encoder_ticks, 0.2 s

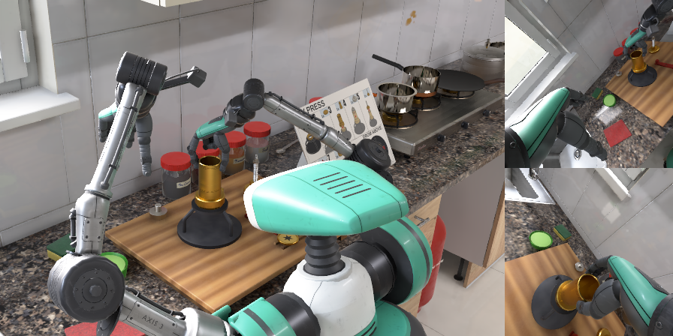R joints 119 47 -69 93 88 -87 22, 573 -157 241, -1 0 -100, 90 43 -1, 50, tips 15 14 124, 24 78 125, 7 79 125, -10 40 61, -21 40 55. L joints 155 46 -73 87 108 -110 35, 402 181 444, 0 -1 -100, -96 29 -1, 96, tips 15 12 123, 21 -106 124, 4 -106 125, -13 -107 122, -28 -104 102. Torso joints 154. Base. Camera -456 780 972, 61 -64 -47, -71 -70 4
3397,2581,1261,3104,3052,1059,2301,50,15,14,124,24,78,125,7,79,125,-10,40,61,-21,40,55,3808,2569,1217,3033,3273,797,2441,96,15,12,123,21,-106,124,4,-106,125,-13,-107,122,-28,-104,102,154,0,0,2048

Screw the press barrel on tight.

3455,2545,1191,3139,2931,972,2632,35,16,30,122,23,70,124,7,70,123,-10,40,59,-21,40,54,3806,2570,1217,3035,3273,799,2441,96,15,12,123,21,-106,124,4,-106,125,-13,-107,122,-28,-104,102,155,0,0,2048
